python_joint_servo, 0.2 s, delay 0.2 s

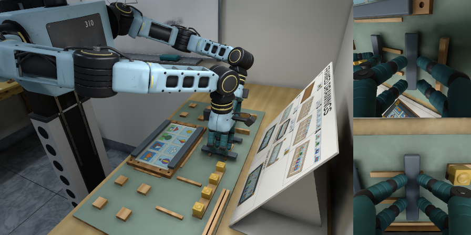R joints 81 -9 -103 42 -87 75 -38, 541 50 42, 0 0 -100, 0 -100 0, 11, tips 18 -14 131, 19 14 131, -19 13 131, -19 -14 131. L joints 53 46 -61 81 96 -73 -68, 520 168 60, -2 -56 -83, 3 83 -56, 11, tips 19 13 132, 19 -14 131, -19 -14 131, -19 14 131. Torso joints 698. Base. Camera 720 -497 492, -44 74 -50, 88 47 -9
right.servo_j([1.416, -0.163, -1.803, 0.726, -1.524, 1.315, -0.665])
right.gripper.move(0.011)
right.move_thumb(0.018, -0.014, 0.131)
right.move_index(0.019, 0.014, 0.131)
right.move_middle(-0.019, 0.013, 0.131)
right.move_ring(-0.019, -0.014, 0.131)
left.servo_j([0.926, 0.798, -1.056, 1.413, 1.683, -1.274, -1.193])
left.gripper.move(0.011)
left.move_thumb(0.019, 0.013, 0.132)
left.move_index(0.019, -0.014, 0.131)
left.move_middle(-0.019, -0.014, 0.131)
left.move_ring(-0.019, 0.014, 0.131)
torso.move(0.698)
base.move(0.000, 0.000, 0.000)

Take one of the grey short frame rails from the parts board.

right.servo_j([1.415, -0.164, -1.802, 0.724, -1.524, 1.315, -0.667])
right.gripper.move(0.000)
right.move_thumb(0.019, -0.001, 0.127)
right.move_index(0.019, -0.003, 0.125)
right.move_middle(-0.019, -0.005, 0.124)
right.move_ring(-0.019, 0.005, 0.124)
left.servo_j([0.926, 0.797, -1.057, 1.412, 1.683, -1.274, -1.194])
